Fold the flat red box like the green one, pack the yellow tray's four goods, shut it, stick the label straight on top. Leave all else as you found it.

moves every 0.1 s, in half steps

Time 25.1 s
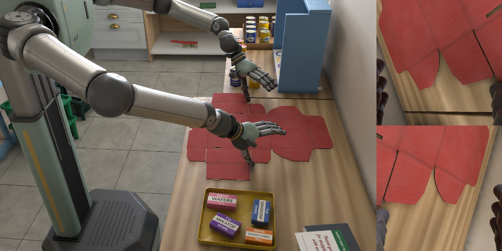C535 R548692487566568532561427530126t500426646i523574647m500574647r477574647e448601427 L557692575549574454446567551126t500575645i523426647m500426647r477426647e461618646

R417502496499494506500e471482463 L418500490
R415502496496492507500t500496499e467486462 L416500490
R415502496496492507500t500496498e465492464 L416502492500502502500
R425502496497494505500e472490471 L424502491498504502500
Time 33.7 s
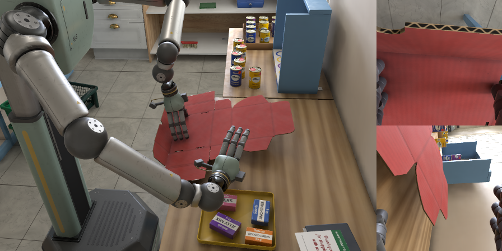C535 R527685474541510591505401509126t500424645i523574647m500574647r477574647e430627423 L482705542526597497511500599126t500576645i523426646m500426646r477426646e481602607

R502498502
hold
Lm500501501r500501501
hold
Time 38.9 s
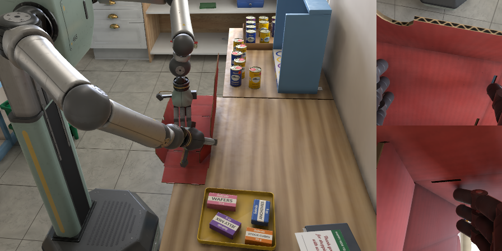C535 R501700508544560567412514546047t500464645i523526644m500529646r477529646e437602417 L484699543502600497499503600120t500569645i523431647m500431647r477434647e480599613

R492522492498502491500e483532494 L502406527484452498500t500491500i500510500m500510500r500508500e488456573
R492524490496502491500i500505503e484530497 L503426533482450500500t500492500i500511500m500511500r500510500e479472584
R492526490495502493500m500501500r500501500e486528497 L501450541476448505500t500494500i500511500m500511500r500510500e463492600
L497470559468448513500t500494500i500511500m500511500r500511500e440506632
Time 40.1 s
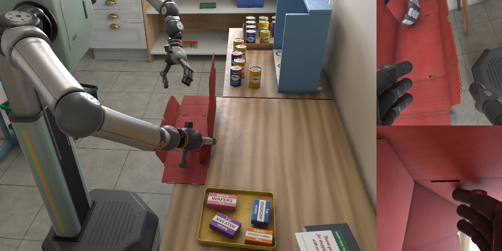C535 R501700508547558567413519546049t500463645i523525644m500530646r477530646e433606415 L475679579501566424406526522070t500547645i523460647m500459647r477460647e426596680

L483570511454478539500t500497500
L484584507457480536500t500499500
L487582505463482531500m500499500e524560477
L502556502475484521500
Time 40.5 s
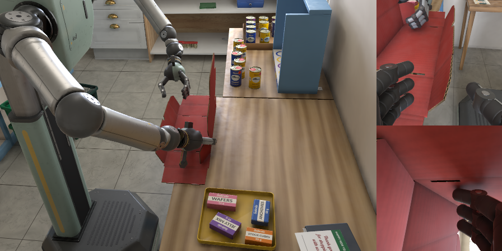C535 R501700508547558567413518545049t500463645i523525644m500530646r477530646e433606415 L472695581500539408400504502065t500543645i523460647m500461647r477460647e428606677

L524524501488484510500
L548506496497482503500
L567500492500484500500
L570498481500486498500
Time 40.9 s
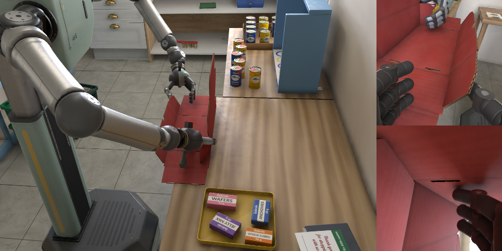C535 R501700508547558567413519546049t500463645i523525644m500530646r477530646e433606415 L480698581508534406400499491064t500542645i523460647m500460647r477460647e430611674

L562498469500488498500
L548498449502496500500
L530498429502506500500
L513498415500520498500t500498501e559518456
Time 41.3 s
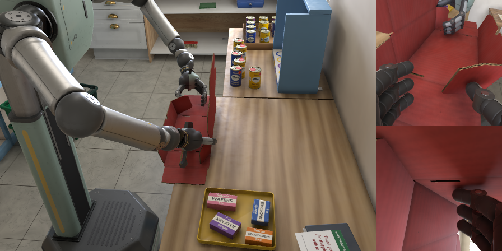C535 R501700508547558567413519546049t500463645i523525644m500530646r477530646e433606415 L492698573512534407401499487065t500543645i523460647m500460647r477460647e437616669

L496500409500536498500
L479500409502546500500
L463500416502548500500
L468498442500536500500
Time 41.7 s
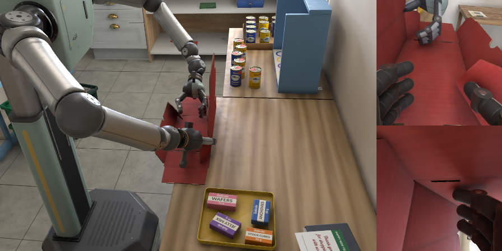C535 R501700508547558567413518545049t500463645i523525644m500530646r477530646e433606415 L488698553483534408402500518062t500540645i523460647m500460647r477460647e453619655

L483498474t500501500
L500500518504502499500
L515500554
L535500600509498498500t500502499
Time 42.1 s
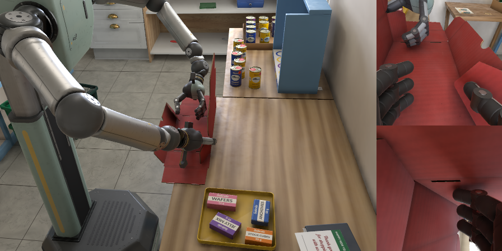C535 R501700508547558567413519546049t500463645i523525644m500530646r477530646e433606415 L487698554476535409403500525062t500540645i523460647m500460647r477460647e455617654

L553500641515498497500e494452529
L566498646520502494500e514444511
L576498627524508493500e539448482
L583496578522512495500
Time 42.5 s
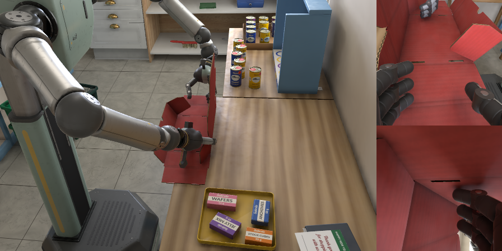C535 R501700508547558567413519546049t500463645i523525644m500530646r477530646e433606415 L499698581478546414403500525064t500542645i523460647m500460647r477460647e457606657

L588496528520512494500
L567498484515512497500
L539498464509510498500
L512500447502506498500
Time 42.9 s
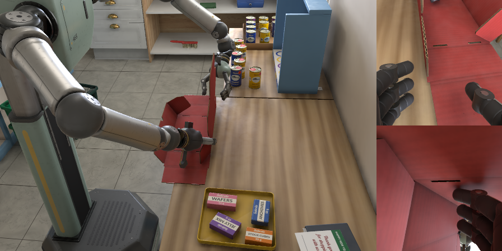C535 R501700508547558567413518546049t500463645i523525644m500530646r477530646e433606415 L514697587472556422406500533064t500542645i523460647m500460647r477460647e468604643

L492500435498504500500
L460500448491506502500
L426500482487508505500
L419500494484506507500
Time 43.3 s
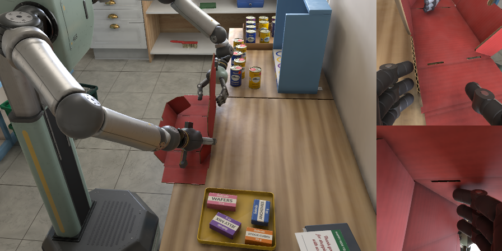C535 R501700508547557567413518545049t500463645i523525644m500530646r477530646e433606415 L507698576467552421408500538064t500542645i523459647m500460647r477460647e467606644

L428502484482502508500
L445502461480494508500
L450502438480484508500i500505500e458542532
R498526489497502497500 L463500418485472505500e451544536
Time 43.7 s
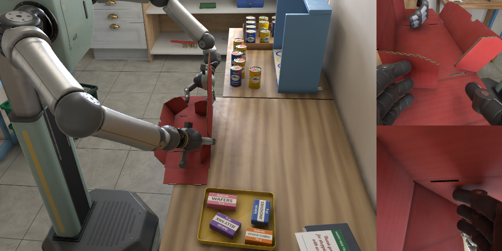C535 R500700508547558567413519545049t500463645i523525643m500530646r477530646e433606415 L496698572468540414406500535064t500542645i523457646m500460647r477460647e459612652

L477498411489462504500i500505500e446546533
L496498415494458501500
L513498423498460500500
L516498446500472500500i500499500
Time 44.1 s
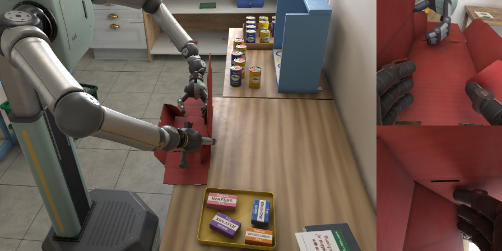C535 R500700508547558567413519545049t500463645i523525643m500530646r477530646e433606415 L493698552494534406400500506064t500542645i523463646m500460647r477460647e449621657

L510498475500486500500t500499501i500498500
L504498509500500500500i500497500
L502496537500510500500i500496500
L501494572500516500500i500496500
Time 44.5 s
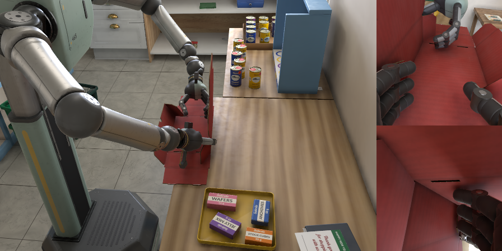C535 R500700508547558567413519545050t500463645i523525643m500530646r477530646e433606415 L495696552497533406400500503059t500538645i523462646m500461647r477460647e448621658

L494498603502516500500t500504500i500496500
Rt500504500i500504503 L488504592503514503500t500511500m500498500
Rt500505500i500503503m500499500r500499500 L488506544502508502500t500516501i500497500
Lt500516501i500499500
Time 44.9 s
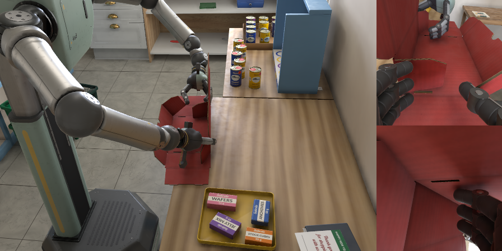C535 R500700508547558567413519545049t500463645i523526643m500530646r477530646e433606415 L495695567490534406401500511056t500534644i523459646m500460647r477460647e447616662

Rt500503500 Lt500514500i500501500
Lt500512500
Lt500509500
Ri500504503m500501500r500501500 L496500499
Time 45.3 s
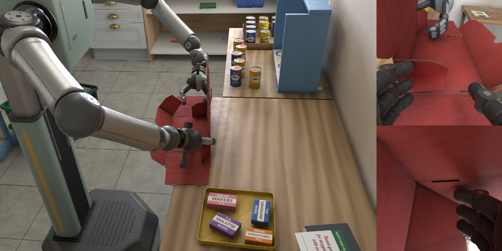C535 R500700508547558567413519545048t500464645i523526643m500529646r477529646e433606415 L494696567489534407401500511069t500547645i523460647m500460647r477460647e447616661

Lt500503500
Rt500502499 L497496522498498500500t500501500
L497490567496490499500t500499500e468480534
Rt500501500 L498484592496486499500t500497500
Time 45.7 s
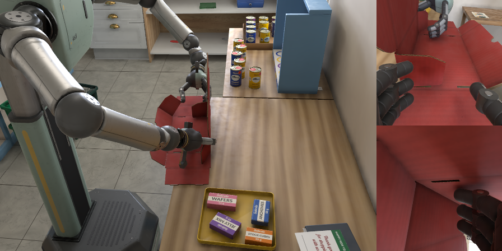C535 R500700508547558567413519545049t500464645i523526643m500530646r477530646e433606415 L494695573492533406400500508070t500548645i523460647m500460647r477460647e444614665

L498486573496490499500t500495500
L498494536498496502500t500495500
L502498511t500496500
L502498500500498500500t500497500
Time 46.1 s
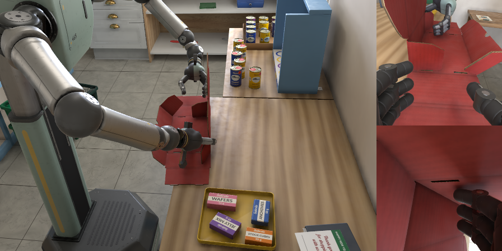C535 R500700508547558567413519545050t500462645i523526643m500530646r477530646e433606415 L494693584496531405400500504066t500544645i523460647m500460647r477460647e439612669

hold
hold
hold
hold
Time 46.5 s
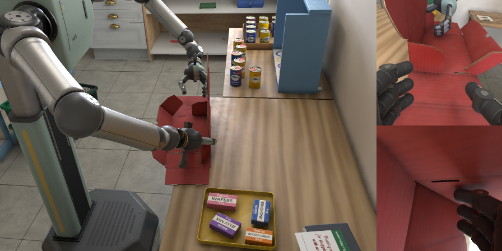C535 R500700508547558567413519545050t500463645i523526643m500530646r477530646e433606415 L494693584497531405400500503064t500542645i523460647m500460647r477460647e439612670

hold
hold
L449502501496482499500
L395502503492462498500
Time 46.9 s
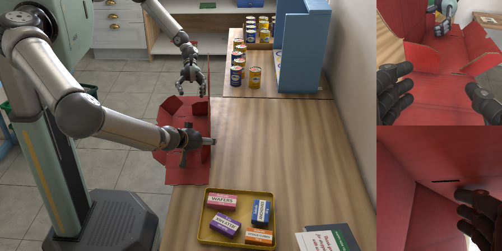C535 R500700508547558567413519545049t500463645i523527643m500530646r477530646e433606415 L487693584506529405400500494064t500542645i523460647m500460647r477460647e435612672

L359500508490448498500
L362496504488444497500
L386500497488446497500e446500515
L413510487490450498500
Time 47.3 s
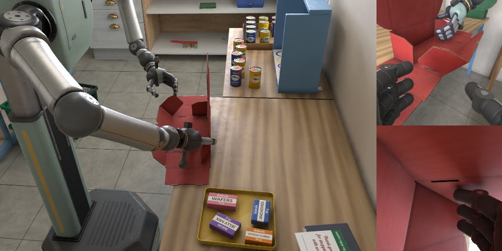C535 R500700508547558567413519545050t500462645i523526643m500530646r477530646e433606415 L461693585542522412410501457064t500542645i523460647m500460647r477460647e415608681

L436530476492456498500
L450552468494460499500
L472568467498470498500
L492578470500482500500
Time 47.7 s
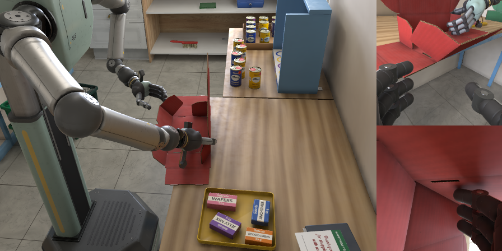C535 R500700508547558567413519545050t500462645i523526643m500530646r477530646e433606415 L453705579563519425424500435064t500542645i523460647m500460647r477460647e411626674

L510578472500490500500
L526572475500494500500
L548546478e518542465
L568518480e531518480
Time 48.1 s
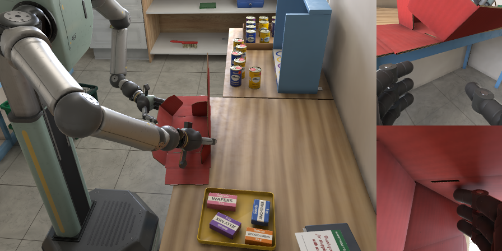C535 R500700508547558567413519545050t500462645i523526643m500530646r477530646e433606415 L460717574566518427426500433064t500542645i523460647m500460647r477460647e411640665

L560500487
L536486494
L515466499502500498500
L504450499503500495500
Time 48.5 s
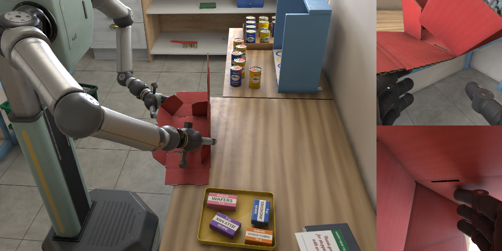C535 R500700508547558567413519545050t500462645i523526643m500530646r477530646e433606415 L467713573566519428426501433064t500542645i523460647m500460647r477460647e415638665

L503452497510504482500
L506460489517510469500
L508466481525514460500
Rt500503499 L509472477529514459500
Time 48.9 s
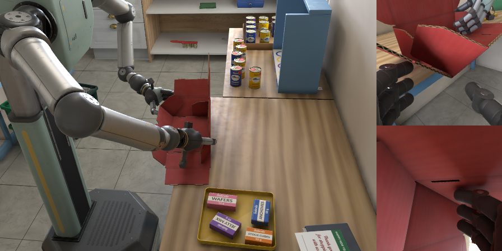C535 R500700508547558567413519545050t500462645i523526643m500530646r477530646e433606415 L468705571565514425425528441064t500542645i523460647m500460647r477460647e416634668

L508478473533514464500
L504484472533514472500e524482503
Rt500503500 L504484472536514477500
L506478475534514483500
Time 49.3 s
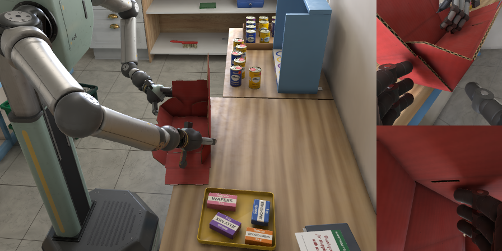C535 R500700508547558567413519545049t500463645i523526643m500530646r477530646e433606415 L469702566561519423427553456064t500542645i523459646m500460647r477460647e421630669

L507454479534516487500
L509430486531516490500
L512430482531516490500
R495528493 L513446478528516492500i500502501
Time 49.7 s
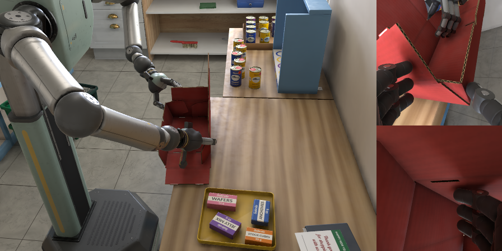C535 R500700508547558566413519545050t500462645i523526643m500530646r477530646e433606415 L471691563555533423429567478066t500543645i523459646m500460647r477460647e423618675

L517464477528516494500t500498500
L520478476529514496500
L517490477536506504500t500497500
L513498478543496509500i500501500
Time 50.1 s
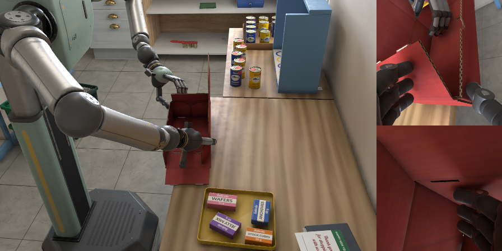C535 R500700508547558566413519545050t500462645i523526643m500530646r477530646e433606415 L474686559548549428429570500066t500543645i523460647m500460647r477460647e426613676

L511502480546492514500e555502475
L506506481547490519500t500497500e578502460
Rm500499500r500499500 L504506482546498514500t500497500e598492444
L502504480546520506500
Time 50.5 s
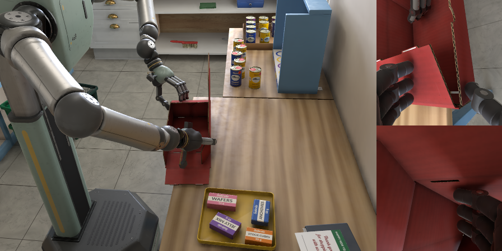C535 R500700508547558566413519545050t500462645i523526643m500529646r477529646e433606415 L475687555543576452423559524064t500541645i523460647m500460647r477460647e441612668

L499506477544538504500
L497510477547550502500
L495512476551558503500
L500516482547544510500e599466378
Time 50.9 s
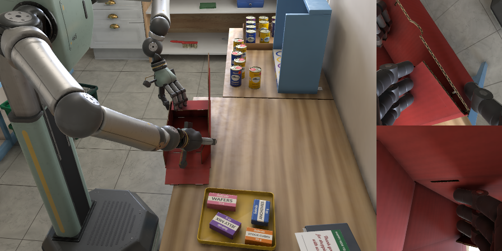C535 R500700508547558566413519545049t500462645i523526643m500529646r477529646e433606415 L474689551527590467440543568063t500541645i523460647m500460647r477460647e462608650

L505522489540518521500t500499500e583460383
Rt500503500m500501501r500501501 L507526495535502526500i500500499
L506528499529496527500i500499500r500501500e541478417
L505530505525494524500t500500499i500499500e531480427
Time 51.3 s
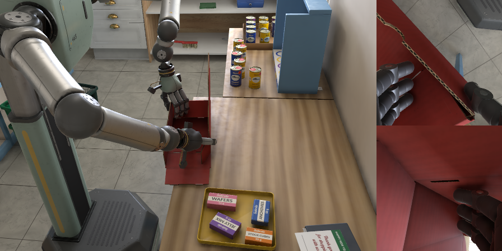C535 R500700508547558567413519545050t500462645i523526643m500530647r477530647e433606415 L474693551512598486438518576063t500541645i523461646m500460647r477459647e475602630

L504530511522494519500e525474442
L502526519517496514500e516476465
L501518525512498511500t500501500r500502500e507482485
L499512524507500508500e501494496
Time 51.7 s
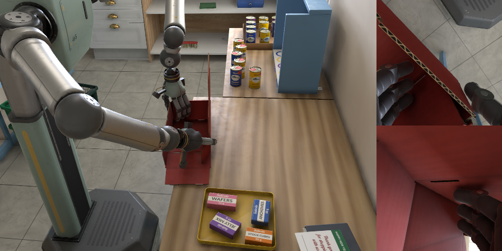C535 R500700508547558567413519545050t500462645i523526643m500530647r477530647e433606415 L475698555501600499435501576064t500541644i523460647m500460647r477459647e479597621

L498508518503500505500r500503500
L499504512502500502500
Lr500504500
hold
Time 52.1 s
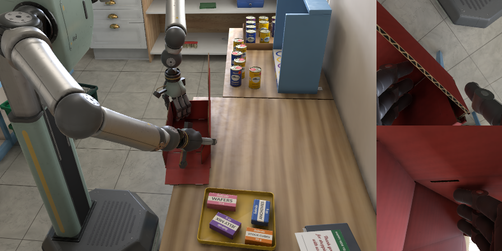C535 R500700508547558567413519545050t500462645i523526643m500530647r477530647e433606415 L475699557499600501435499576064t500542644i523460647m500460647r477458647e479597622

Lr500505500
Lt500499501i500501500m500501500r500502500
L507500506500522500500t500496501i500504500m500504500r500501500
L517502514500554500500t500495500i500505500m500505500r500499500
L526502522498578500500t500495500i500505500m500505500
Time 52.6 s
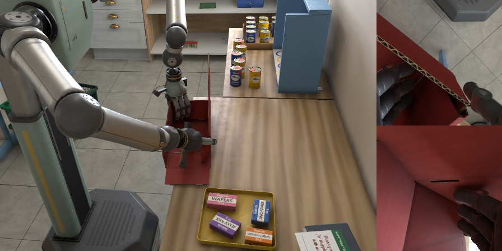C535 R500700508547558567413519545051t500462645i523526643m500530647r477530647e433606415 L476699559499600501451499587059t500539645i523463647m500462647r477458647e478596623

L528502523498588500500t500495500i500505500m500505500e498474518
L523502517498574498500t500495500i500505500m500505500
L517500508498548498500t500495500i500505500m500501500
L509500504500526500500t500495500i500501500
